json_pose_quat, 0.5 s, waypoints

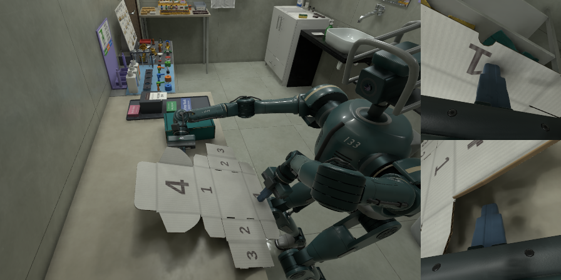R 634 -119 851, 4 88 -48, 100 -4 0, 0. L 351 31 790, 44 -2 -90, -22 97 -13, 0. Base. Camera 637 527 1525, -13 -75 -65, -99 15 2
{"right": {"position": [0.634, -0.119, 0.851], "rotation": [0.352, -0.622, -0.595, -0.368], "gripper": 0.000}, "left": {"position": [0.351, 0.031, 0.790], "rotation": [0.223, -0.123, 0.966, -0.037], "gripper": 0.000}, "base": [0.000, 0.000, 0.000]}

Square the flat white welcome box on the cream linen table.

{"right": {"position": [0.634, -0.092, 0.837], "rotation": [0.356, -0.620, -0.593, -0.370]}, "left": {"position": [0.344, 0.035, 0.802], "rotation": [0.223, -0.119, 0.967, -0.039]}}
